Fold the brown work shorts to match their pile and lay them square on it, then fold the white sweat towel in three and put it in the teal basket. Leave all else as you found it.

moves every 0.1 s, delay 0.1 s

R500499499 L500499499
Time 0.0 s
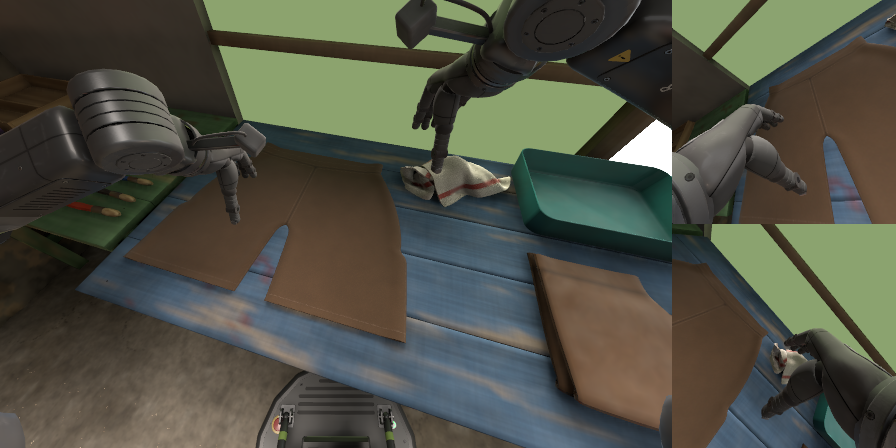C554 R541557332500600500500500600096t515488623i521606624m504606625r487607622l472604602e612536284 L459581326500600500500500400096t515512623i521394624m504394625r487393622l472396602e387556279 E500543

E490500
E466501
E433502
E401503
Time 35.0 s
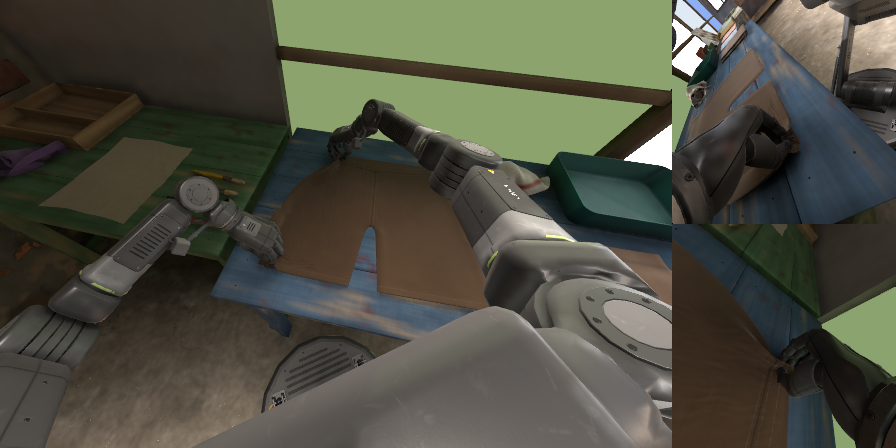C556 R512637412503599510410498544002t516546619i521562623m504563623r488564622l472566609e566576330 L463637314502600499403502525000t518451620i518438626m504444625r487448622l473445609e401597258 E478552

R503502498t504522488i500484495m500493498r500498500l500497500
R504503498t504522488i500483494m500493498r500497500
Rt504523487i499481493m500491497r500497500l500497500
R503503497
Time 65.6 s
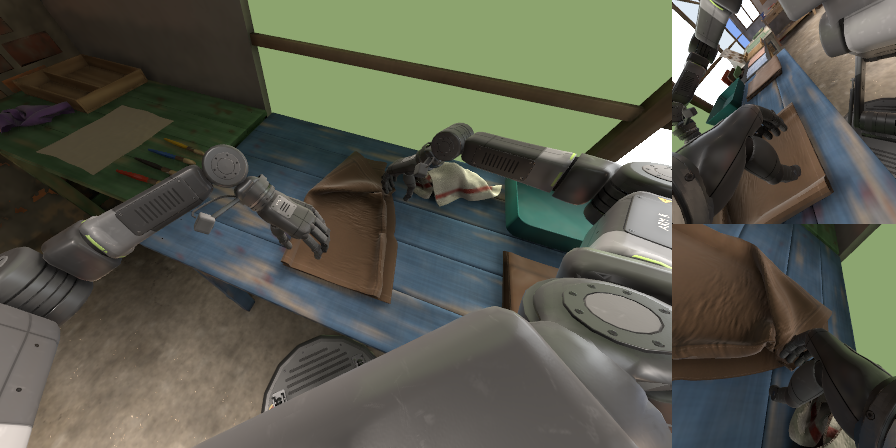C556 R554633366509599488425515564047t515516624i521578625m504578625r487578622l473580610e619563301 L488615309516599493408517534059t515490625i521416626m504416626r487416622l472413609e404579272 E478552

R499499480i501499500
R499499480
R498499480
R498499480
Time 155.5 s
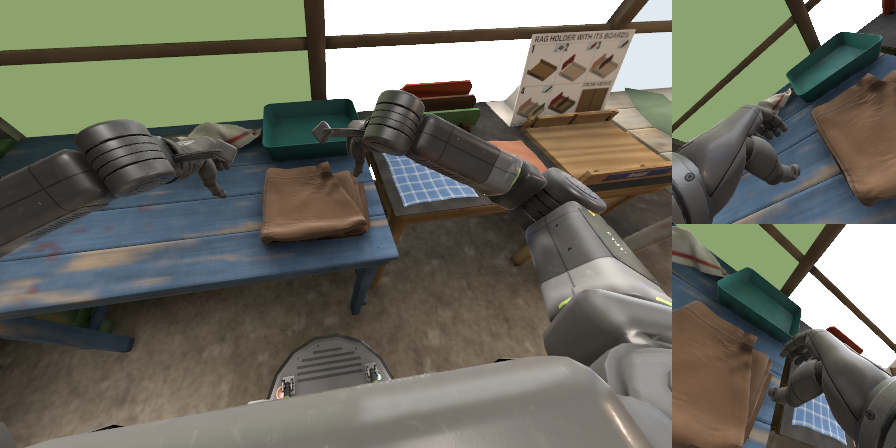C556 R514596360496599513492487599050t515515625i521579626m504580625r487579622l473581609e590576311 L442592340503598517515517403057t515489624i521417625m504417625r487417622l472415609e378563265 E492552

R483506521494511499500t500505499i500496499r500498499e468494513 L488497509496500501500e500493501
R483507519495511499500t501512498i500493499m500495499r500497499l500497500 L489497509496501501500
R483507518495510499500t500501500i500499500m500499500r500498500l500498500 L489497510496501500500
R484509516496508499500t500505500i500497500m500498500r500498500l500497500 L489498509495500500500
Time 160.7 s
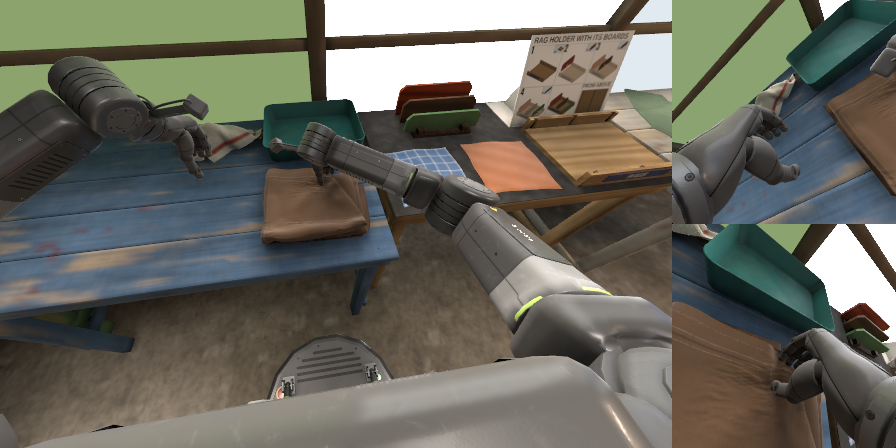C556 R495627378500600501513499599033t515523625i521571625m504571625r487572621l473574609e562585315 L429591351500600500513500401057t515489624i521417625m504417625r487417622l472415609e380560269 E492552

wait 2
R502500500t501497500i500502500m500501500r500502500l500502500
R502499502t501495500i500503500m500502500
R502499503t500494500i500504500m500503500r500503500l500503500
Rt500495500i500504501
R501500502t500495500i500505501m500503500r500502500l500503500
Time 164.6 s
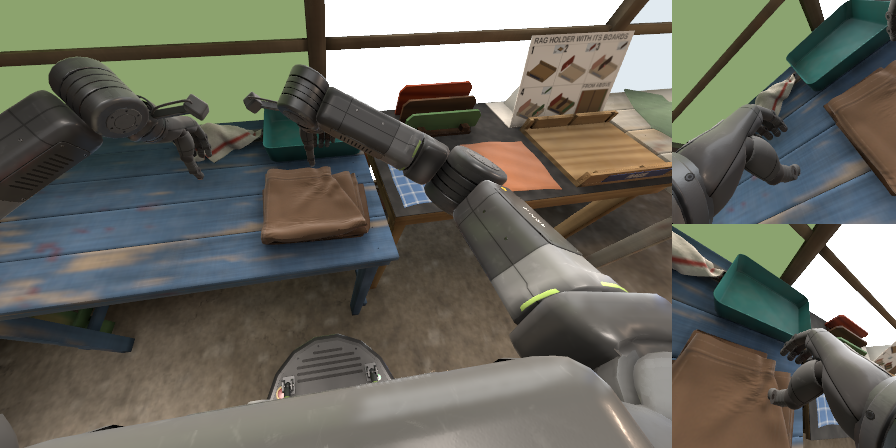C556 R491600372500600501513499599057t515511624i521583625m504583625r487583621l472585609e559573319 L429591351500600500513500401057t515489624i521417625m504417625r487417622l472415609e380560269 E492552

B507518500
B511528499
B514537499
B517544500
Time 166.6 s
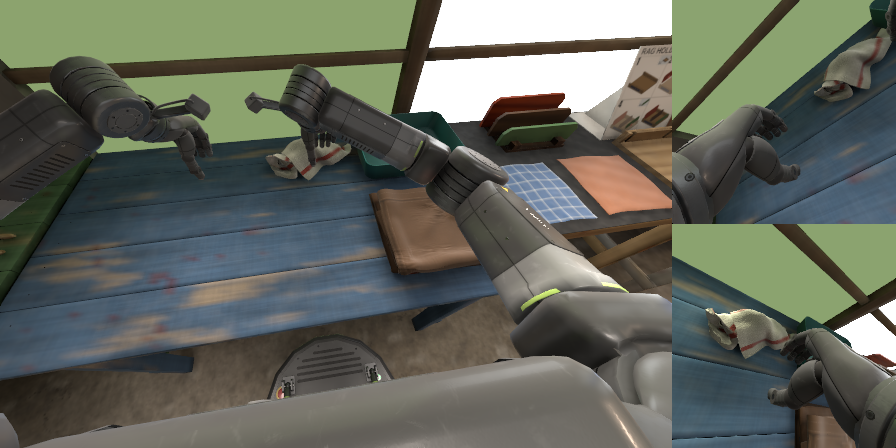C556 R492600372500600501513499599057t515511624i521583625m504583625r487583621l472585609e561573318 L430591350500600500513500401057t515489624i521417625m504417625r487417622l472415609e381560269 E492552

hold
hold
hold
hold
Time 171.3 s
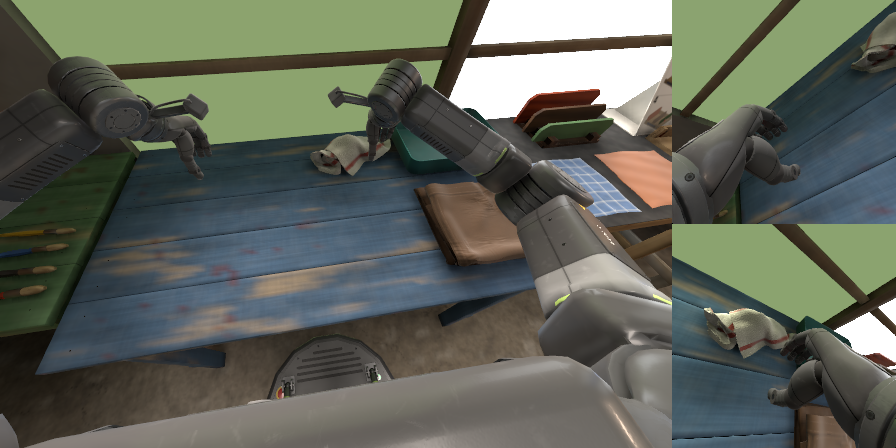C556 R529600378500600501514499599057t515511624i521583625m504583625r487583621l472585609e590575312 L429591351500600500513500401057t515489624i521417625m504417625r487417622l472415609e380560269 E492552

R494508514500507500500t500502500i500498500m500498500r500498500l500498500
R494509514500507500500t500505500i500498500m500499500l500499500
R495510514501508500500t500502500i500498500m500498500r500498500l500499500
R495512515501509500500t500504500i500498500
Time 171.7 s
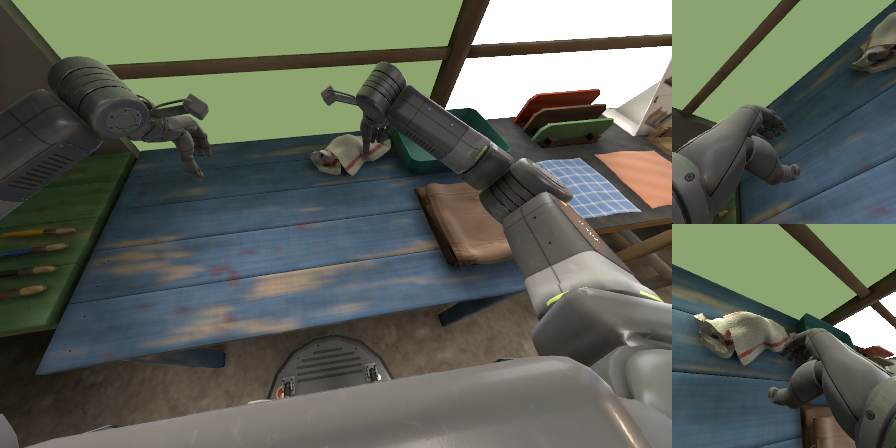C556 R526604384500600501523499597053t515513624i521581625m504581625r487581621l472583609e583576314 L429591351500600500513500401057t515489624i521417625m504417625r487417622l472415609e380560269 E492552

R494513516500509500500t500508500i500495500m500497500r500498500l500498500
R494514516500510500500t500501500i500499500m500499500
R494515516501511500500t500506500i500496500m500497500r500498500l500498500
R495517514501512500500t500497500i499500500m500499500
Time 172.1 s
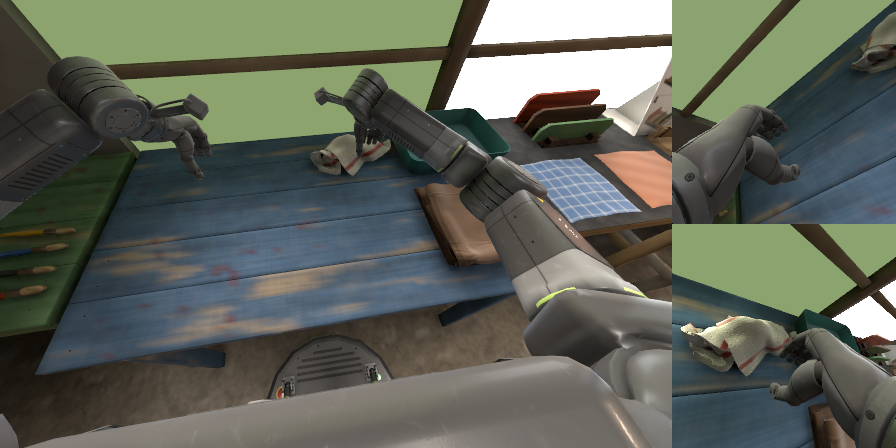C556 R524609390501600501535499594044t515519624i521578626m504579625r487579621l472581609e575576316 L429591351500600500513500401057t515489624i521417625m504417625r487417622l472415609e380560269 E492552

R496518513501512500500t500499500i500499500m500498500r500498500l500498500
R497518511500512500500
R497518510500511500500m500501500r500498500l500498500
R498518508501507500500i500499500m500499500r500499500
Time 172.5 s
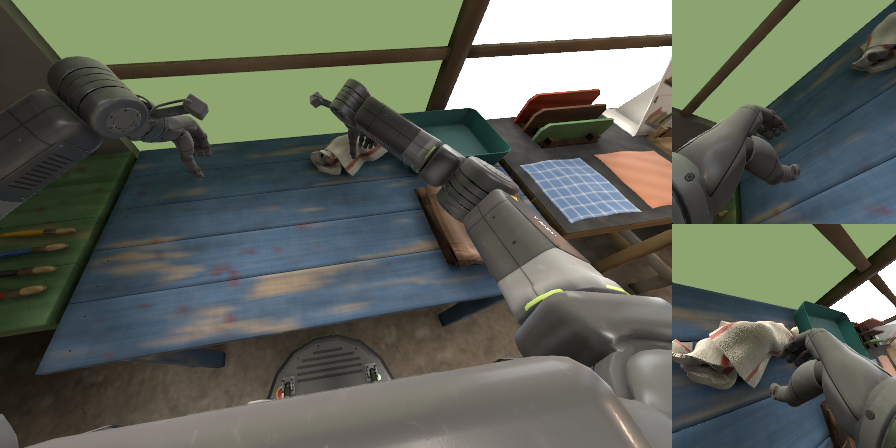C556 R522617396501600501550499586044t515518624i521577626m504577625r487577621l472579609e565577317 L429591351500600500513500401057t515489624i521417625m504417625r487417622l472415609e380560269 E492552

R499518506501503500500m500500501
R499518504t500505500i500497500m500498500
R499516503t500500501i500499500m500499500
R500515502t500499500
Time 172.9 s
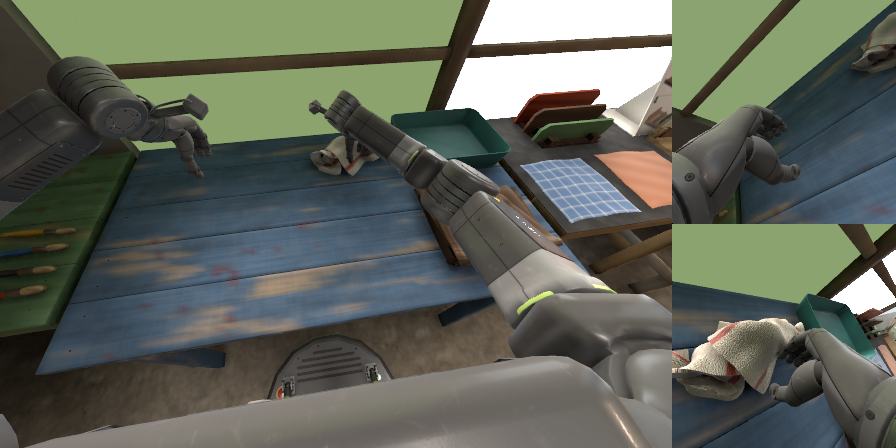C556 R521625399501600501556499583042t515519624i521575626m504577626r487577621l472578609e558579317 L429591350500600500513500401057t515489624i521417625m504417625r487417622l472415609e380560269 E492552

R500514502t500498500r500499500
R500513501
R500512501
R501511500
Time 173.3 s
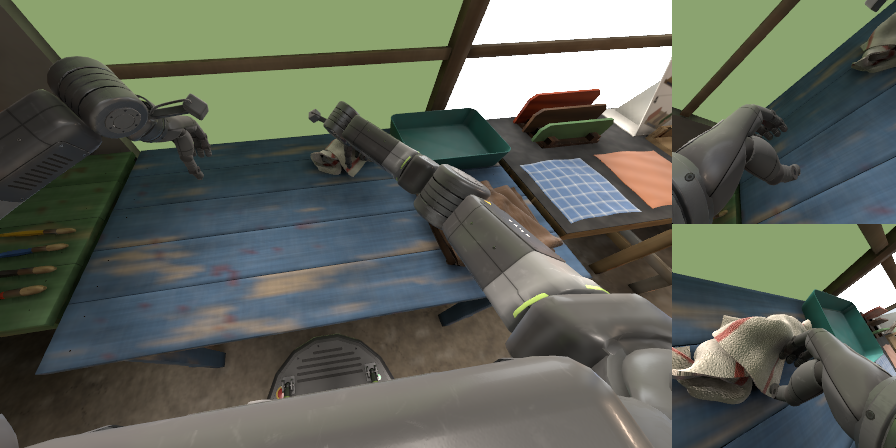C556 R520631400501600501556499583042t515518624i521575626m504576625r487576621l472578609e556581316 L429591350500600500513500401057t515489624i521417625m504417625r487417622l472415609e380560269 E492552

R501510500
R501506500
Ri500501500
hold
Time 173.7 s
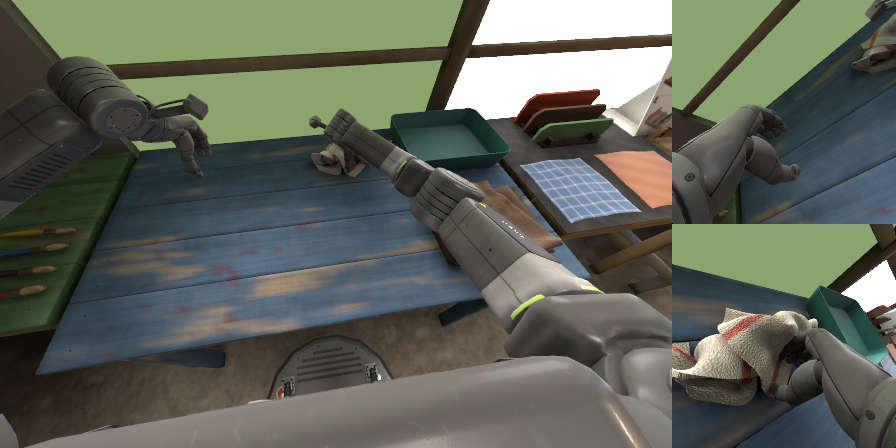C556 R520635401501600501556498583042t515518624i521575625m504576625r487576621l472578609e554582315 L429591351500600500513500401057t515489624i521417625m504417625r487417622l472415609e380560269 E492552

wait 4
R500500499
hold
hold
R501499499
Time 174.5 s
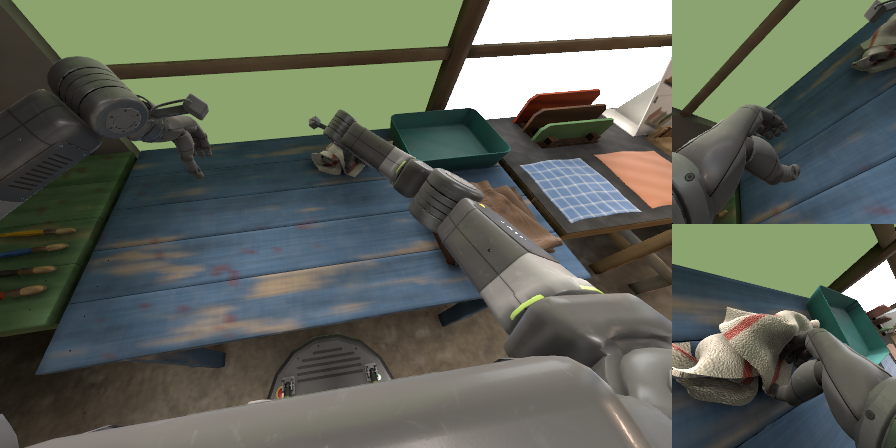C556 R520635401501600501556498583042t515518624i521575625m504576625r487576622l472578609e554582315 L429591351500600500513500401057t515489624i521417625m504417625r487417622l472415609e380560269 E492552

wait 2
R501501499
hold
R501502499
hold
R501501499
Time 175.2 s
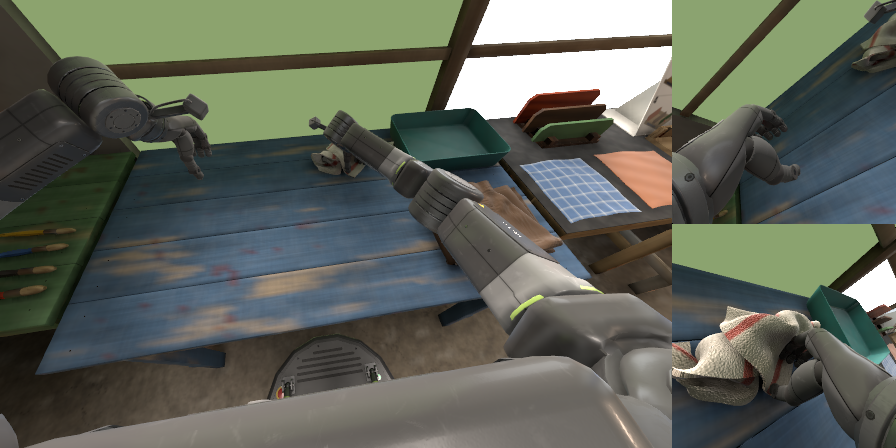C556 R520636401501600501556498583042t515518624i521575625m504576625r487576621l472578609e554582315 L429591351500600500513500401057t515489624i521417625m504417625r487417622l472415609e380560269 E492552

R501501499
R501502499
hold
R501501499
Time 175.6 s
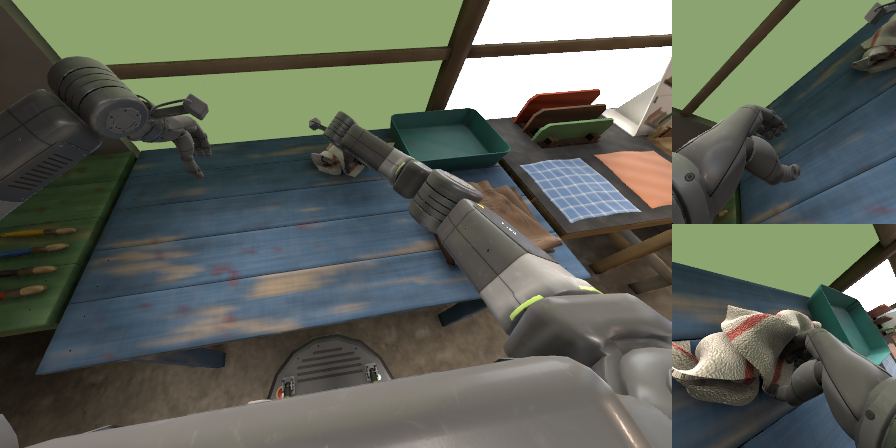C556 R520637401501600501556498583042t515518624i521575625m504576625r487576621l472578609e554583315 L429591351500600500513500401057t515489624i521417625m504417625r487417622l472415609e380560269 E492552

R501501499
R501502499
Rm500499500
R501502499
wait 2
Rt500504500i500498500m500499500r500495500l500495500
R502502499t501511498i500494499m500497499r500494500l500494500
Rt501518496i500491498m500495498l500495500
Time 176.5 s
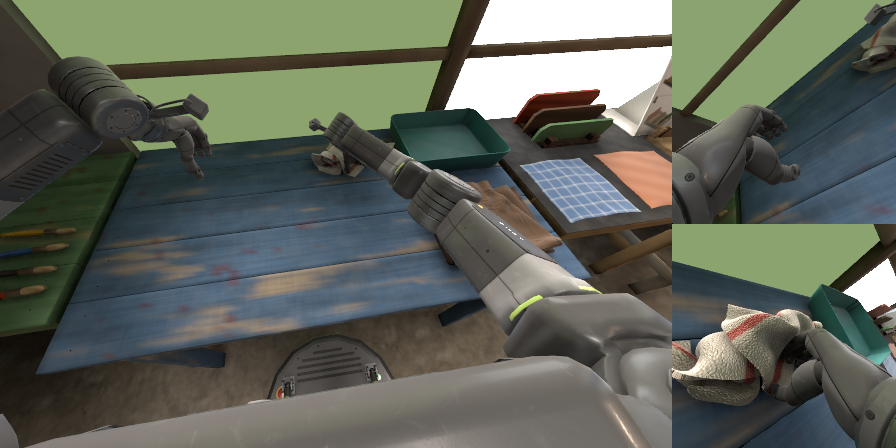C556 R520637401501600502556498583041t515519624i521575625m504575625r487574622l472577609e553583315 L429591351500600500513500401057t515489624i521417625m504417625r487417622l472415609e380560269 E492552

Rt501516496i500491498m500495499r500497500l500496500
Rt501513497i500492499m500495500r500497500l500497500
R501501500t500505500i500496500r500497500l501496500
R501502499t500499501r500496500l501496500
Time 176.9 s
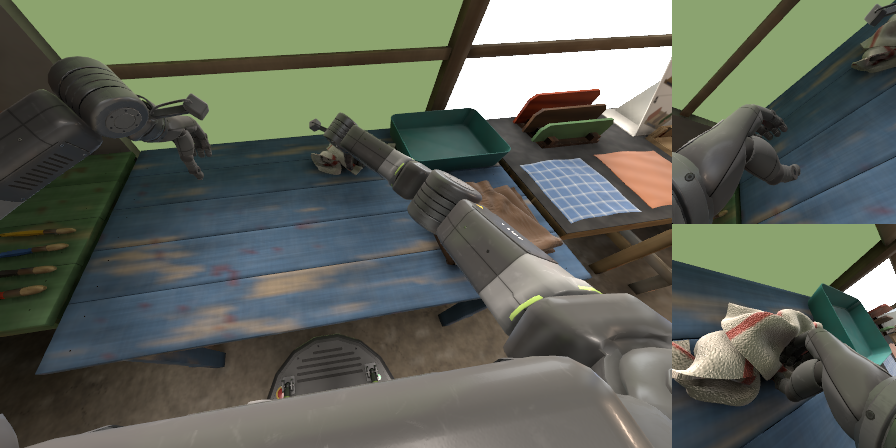C556 R520637401501600501556498583015t516537621i521565624m504569624r487569621l472571609e553583315 L429591351500600500513500401057t515489624i521417625m504417625r487417622l472415609e380560269 E492552

Rt500495502i500500501m500498501r500496500l500496500
Rt499494502r500496500l500497500
R501502499t499494502i500501501l500497500
R501503499r500499500l500499500
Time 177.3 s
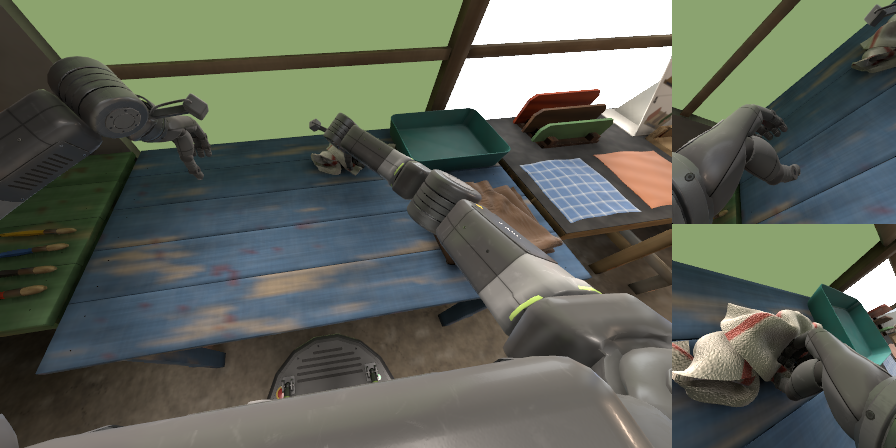C556 R520637401501600502556498583017t516534623i521564625m504567625r488563621l472565609e553583315 L429591351500600500513500401057t515489624i521417625m504417625r487417622l472415609e380560269 E492552

Rt500494501i500503500m500501500r500503500l500503500
Rt500492502i500505501m500502501r500506500l500506500
Rt500492502m500503501r500507500l500507500
Rt500492501i500505501r500504500l500504500
R501503499t500492501m500503501
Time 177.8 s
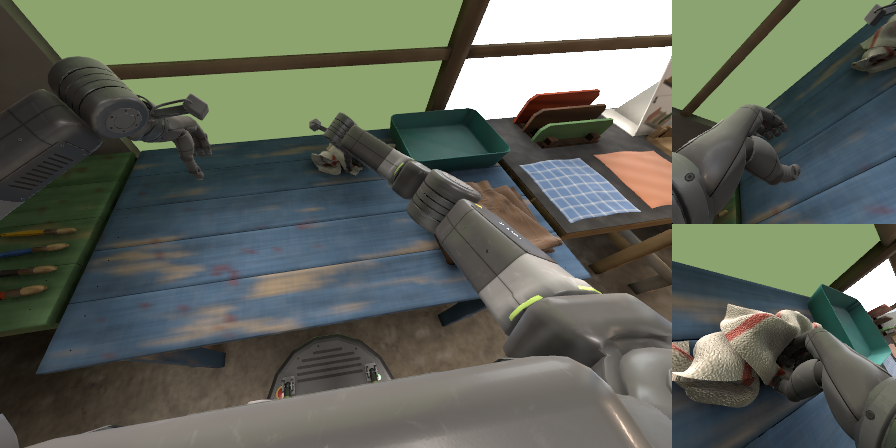C556 R520637402501600502556498583022t515530624i521567625m504567625r487568621l472570609e553583316 L429591351500600500513500401057t515489624i521417625m504417625r487417622l472415609e380560269 E492552

Rt500492501i501504500m500503501
Rt500493501
Rt500501500i500499500m500501500r500495500l500495500
R502502499t501508499i500495500m500498500r500494500l500494500
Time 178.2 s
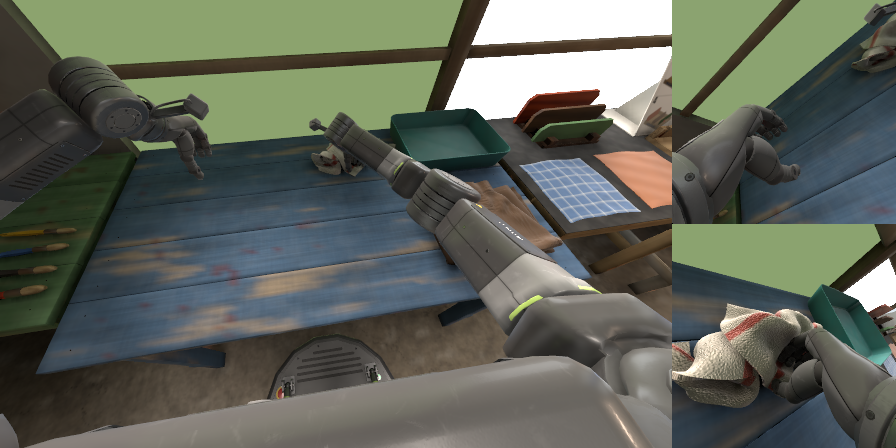C556 R520637402501600502556498583029t515525624i521569625m504569625r487570622l472572609e553582316 L429591351500600500513500401057t515489624i521417625m504417625r487417622l472415609e380560269 E492552

Rt501516496i499491498m500496499
Rt502521494i500490497m500495499
Rt502519493i500490497m500494498r500498500l500498500
Rt501510497i500494499r500498500
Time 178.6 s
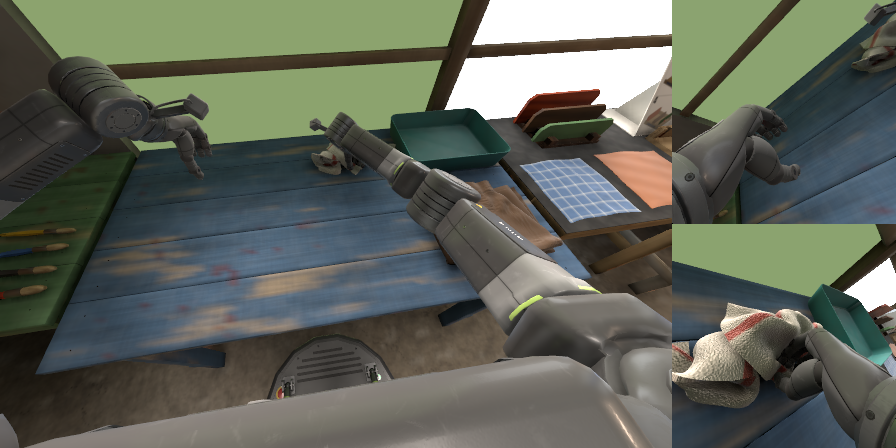C556 R520637402501600501556498583009t516539621i521562623m504565624r487564621l472566609e553582315 L429591351500600500513500401057t515489624i521417625m504417625r487417622l472415609e380560269 E492552

R501502498t500503499i500496499m500497500r500498500l500498500
Rt500499501i500497500m500499501r500498500l500498500
Rt499496502i500498500r500497500l500497500
Rt499494502i500500501m500500501
R501503499t499495502r500499500
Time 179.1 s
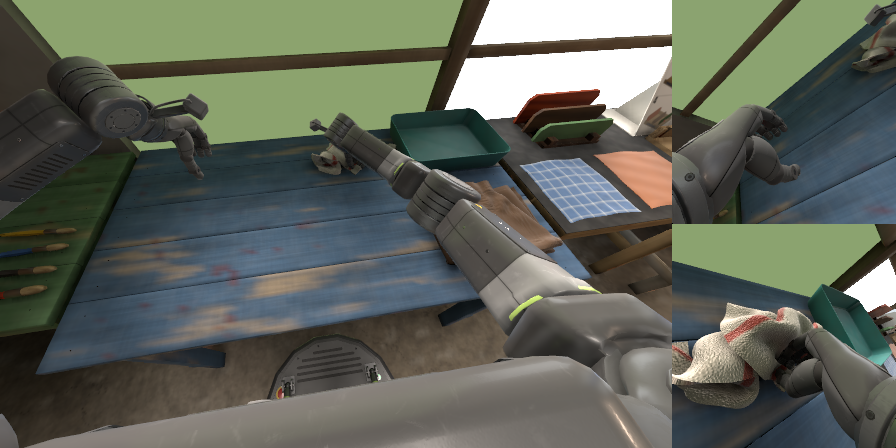C556 R520637402501600502556498583005t516541621i521560624m504562624r488560622l472562609e553583315 L429591351500600500513500401057t515489624i521417625m504417625r487417622l472415609e380560269 E492552

Rt500494502i500502501m500501501r500502500l500502500
Rt500493502i500503501m500503501r500501500l500501500
R502503499t500500501i499500500m500501501r500498500l500499500
Rt501507498i500497499m500499500
R502503499t501510497i500495499m500498500
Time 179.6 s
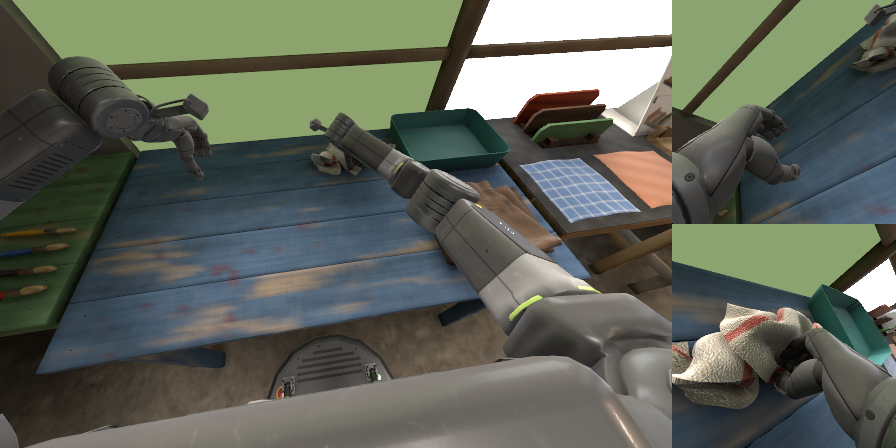C556 R521637402501600502556498583009t515537623i520560624m504562624r487559622l472562609e553582316 L429591351500600500513500401057t515489624i521417625m504417625r487417622l472415609e380560269 E492552

Rt502515494i500491497m500496499l500499500
R502502499t502517493i500490497m500496499
Rt503525487i499485494m500493498r500499500l500499500
Rt503525487i499484494l501498500
Rt504528484i499482492m501492497r500499500
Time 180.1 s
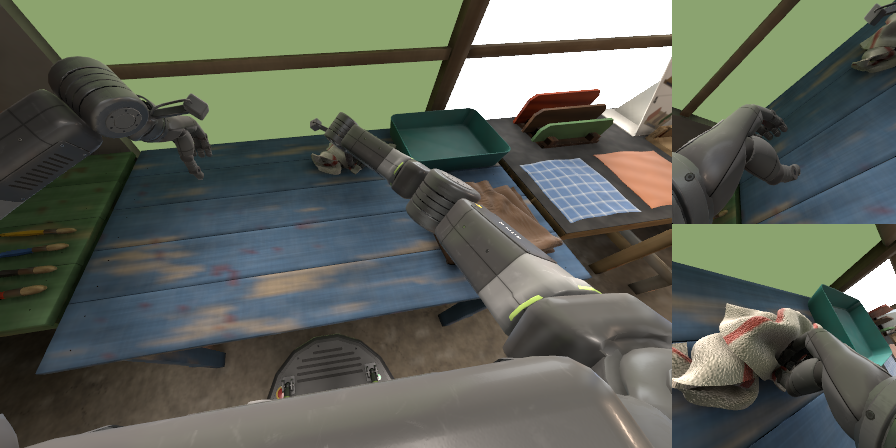C556 R521637402501600502556498583001t516543621i521558624m504559623r488558621l472560609e553582315 L429591351500600500513500401057t515489624i521417625m504417625r487417622l472415609e380560269 E492552

R502503499t504529483i499481492m501492497r500498500l500498500
Rt504530483i499480492
R502502499m500492497l500499500
R503502499r500499500l500499500
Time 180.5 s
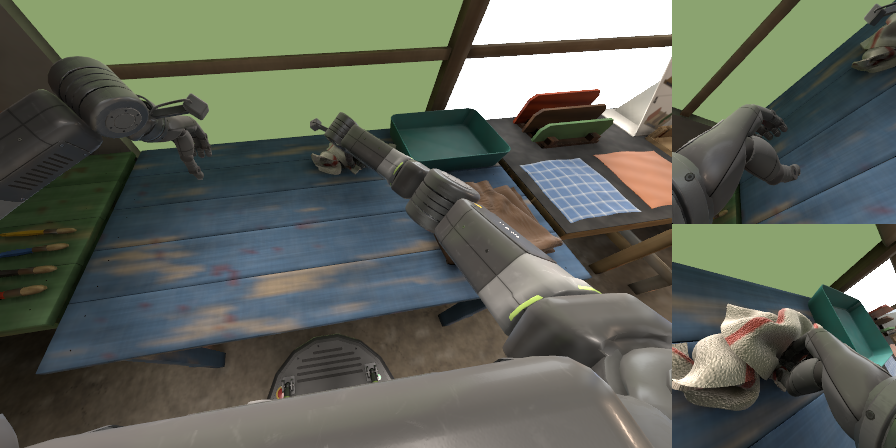C556 R521638402501600502556498583000t515543621i519559624m504558623r488556622l472558609e552582315 L429591351500600500513500401057t515489624i521417625m504417625r487417622l472415609e380560269 E492552

R503503499t505531482i501479491m501491497r500498500l500498500
hold
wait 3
R503496498
R503488496499498500500
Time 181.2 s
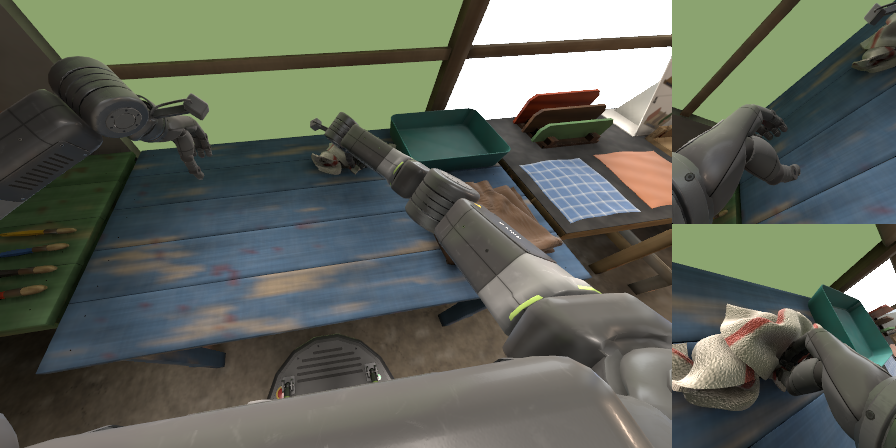C556 R521637402501600502556498583000t515544622i519558625m504557624r488554621l472556609e552582316 L429591351500600500513500401057t515489624i521417625m504417625r487417622l472415609e380560269 E492552

R502482495i501478491
R501479495500497501500t505531482m500491496
R500478494500497501500
R501478494500496500500i503477490r500499500l500499500
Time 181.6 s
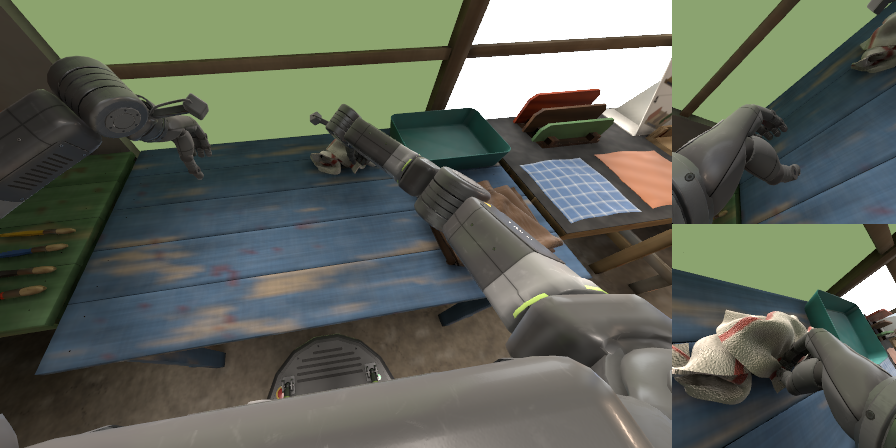C556 R521631400500600501553499585000t514544622i517559625m504557624r488554621l472556609e556582316 L429591350500600500513500401057t515489624i521417625m504417625r487417622l472415609e380560269 E492552

R500477493500495500500t506532481m501491496
R501477492500495500500
R500477490500493500500
R499477488499491500500
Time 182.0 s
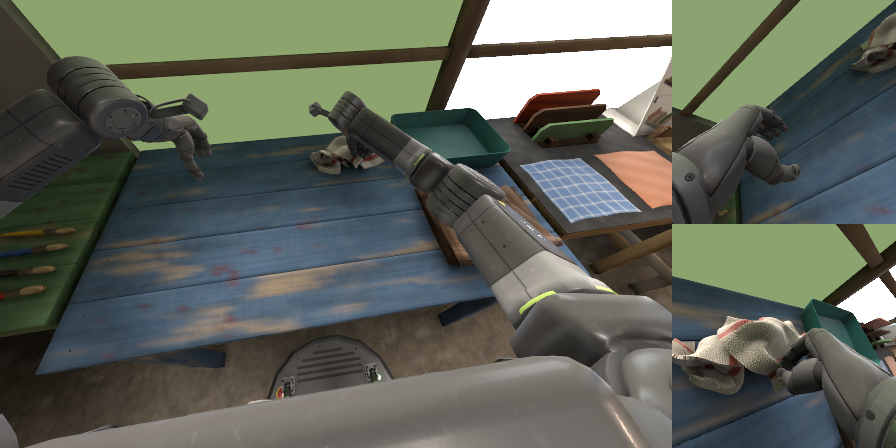C556 R521622398501600501547499588000t515544622i517559625m504557624r488553621l472555609e562580316 L429591350500600500513500401057t515489624i521417625m504417625r487417622l472415609e380560268 E492552

R498476486499490500500
R497475484499489501500e517493501
R496475482499488501500
R496475481499488500500
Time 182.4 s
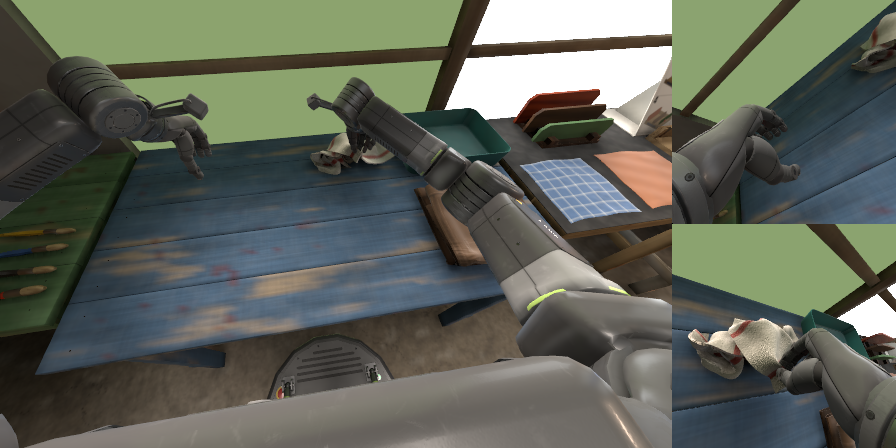C556 R519613392500600500534500594000t515544622i517559625m504556624r488553621l472555609e569579316 L429591350500600500513500401057t515489624i521417625m504417625r487417622l472415609e380560269 E492552

R495476481499488500500
R495477481500488500500
R495478481500488501500
R495479482501489501500
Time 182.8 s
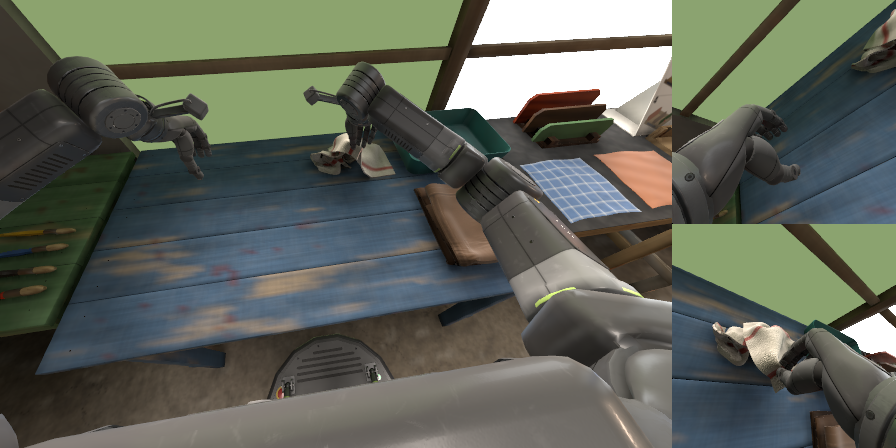C556 R517604385500600500518500598000t515544622i517559625m504556624r488553621l472555609e575577316 L429591351500600500513500401057t515489624i521417625m504417625r487417622l472415609e380560269 E492552

R496480483503489500500m500491496
R496482483504490500500
R496483484504490501500
R496485485504491501500i503476490
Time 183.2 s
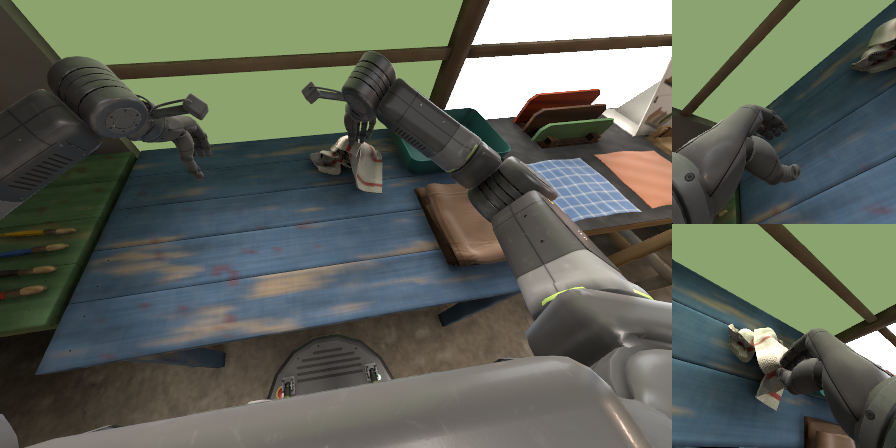C556 R515596378500600505503495600000t515544622i517559625m504556624r488553621l472555609e579576315 L429591351500600500513500401057t515489624i521417625m504417625r487417622l472415609e380560269 E492552

R496486487504491500500
R496487487504492500500m501491496
R497488488504493501500t505532481r500499500l500499500
R497490488503493501500e508496498
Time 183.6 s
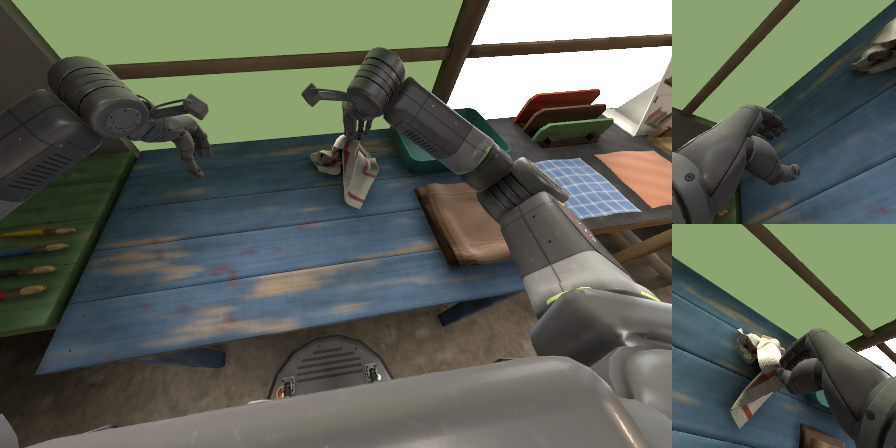C556 R513591374498599510491490599000t516544622i518559625m504556624r488553621l472555609e583576314 L429591351500600500513500401057t515489624i521417625m504417625r487417622l472415609e380560269 E492552

R497491490503494500500
R497491491503494500500i501475489m501490495
R497492491503494500500
R498493492502495501500t504532481i500475489
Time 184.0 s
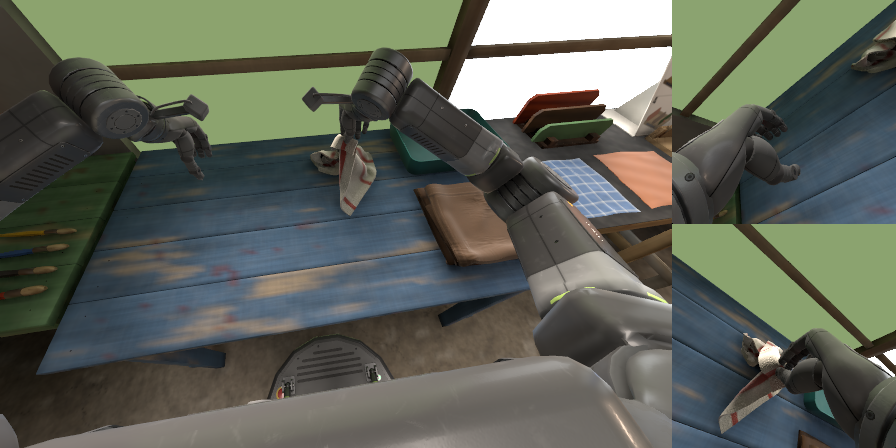C556 R511588370497599514482485597000t517545622i521559626m504555624r488552621l472554609e586575314 L429591351500600500513500401057t515489624i521417625m504417625r487417622l472415609e380560269 E492552

R499495494501497501500t503532481r500499500
hold
hold
hold
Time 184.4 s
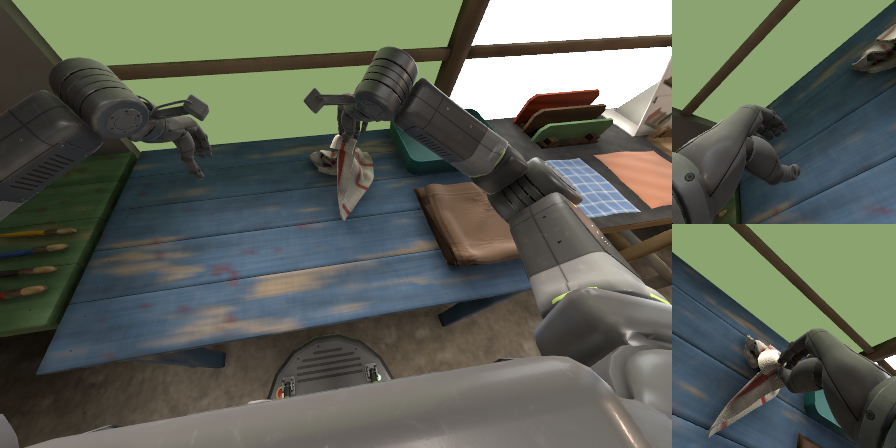C556 R511587369496599516479484596000t517546622i521559626m504555624r488551621l472554609e587575313 L429591351500600500513500401057t515489624i521417625m504417625r487417622l472415609e380560269 E492552

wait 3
R501499499501500500500
L503500499500502500500
L507501498500505500500
L512503497500508500500t500499500i500501500m500501500r500501500l500501500
L514504496500510500500
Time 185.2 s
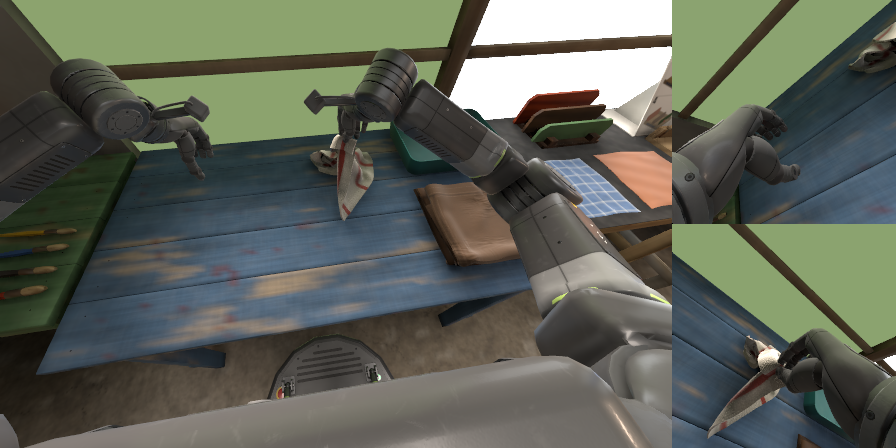C556 R511587369496599516479483596000t517546622i521559626m504555624r488551621l472554609e587575313 L430591351500600500510500401057t515489624i521417625m504417625r487417622l472415609e380560269 E492552

L516505496500511500500
L517506496500512500500
L519506497500514500500t500497500i500501500m500501500r500501500l500501500
L520507496500515500500t501493500i500504500m500502500
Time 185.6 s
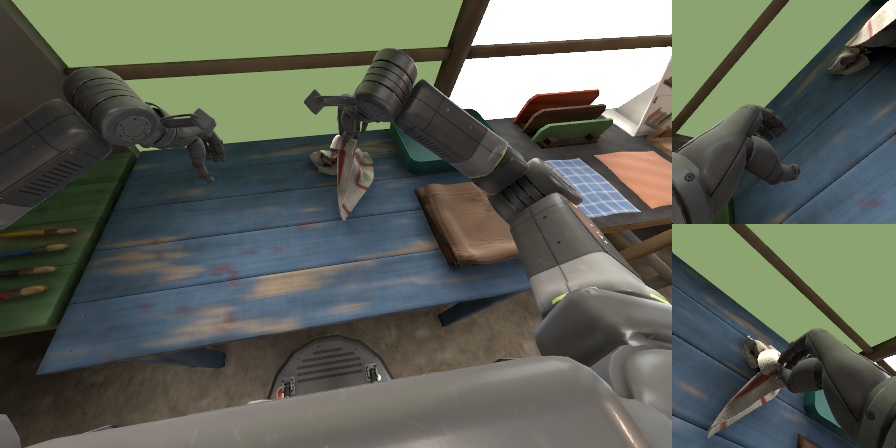C556 R511587369496599516479483596000t517546622i521559626m504555624r488551621l472554609e587575313 L436594349500600500495500400055t515489624i521418625m504418625r488417622l472416609e381562269 E492552

L522508495500516500500t500499500i500501500m500501500r500502500
L524509495500517500500t500501500r500501500
L525508495500518500500t500502500i501500500m500501500r500501500l500501500
L525508495500518500500i500501500r500501500
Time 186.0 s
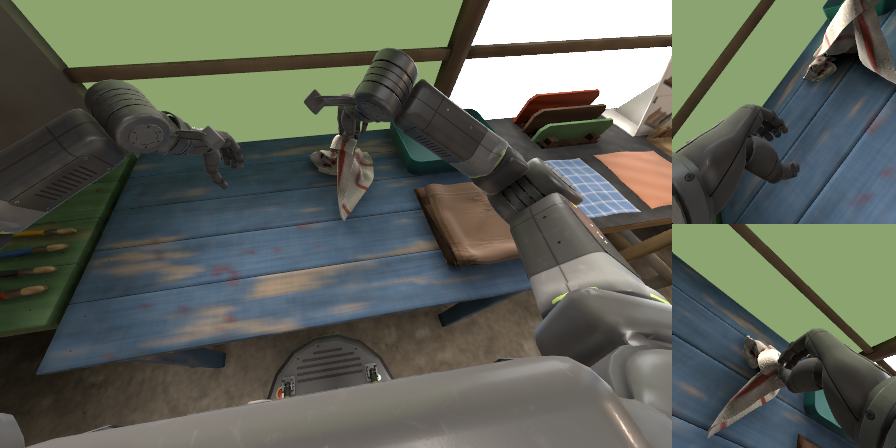C556 R511587369496599516479483596000t517546622i521559626m504555624r488551621l472554609e587575313 L446598348500600500470500405051t515486624i521420625m504419626r488419622l472417609e383564272 E492552

L525508495500518500500t500498500l500501500
L524509495500517499500t500499500m500501500r500501500
L521508496500516499500t500498500i500501500r500501500l500501500
L520507496500515500500t500499500m500501500r500501500
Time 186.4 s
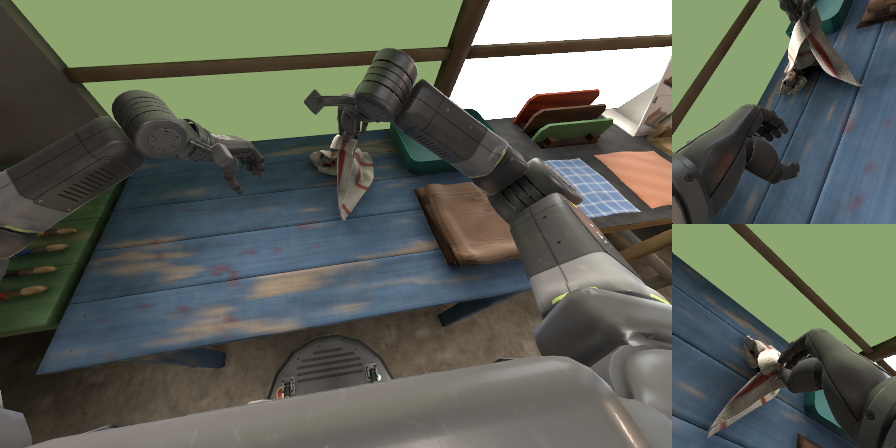C556 R511587369496599516479483596000t517546622i521559626m504555624r488551621l472554609e587575313 L454601346500600500450500413049t515485624i521421625m504420626r488420622l472418609e385566274 E492552

L518506496500514500500t500498500i500501500r500501500l500501500
L517505496500512500500t499500500m500501500e506501507
L515505496501510500500t499500500i500501500r500501500l500501500
L514504497501509500500t500501500
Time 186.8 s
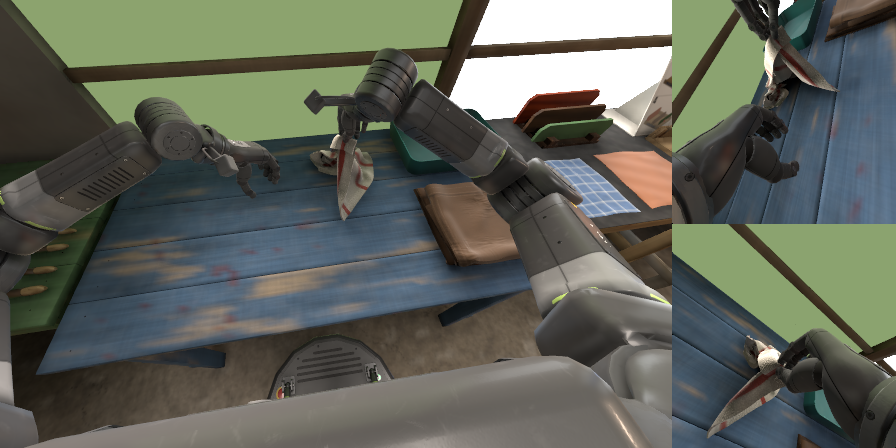C556 R511587369496599516479483596000t517546622i521559626m504555624r488551621l472554609e587575313 L462604345500600500433500426047t515484624i521421625m504422626r488421622l472419609e388568277 E492552

L511503497500508500500t501500500
hold
hold
L500499499
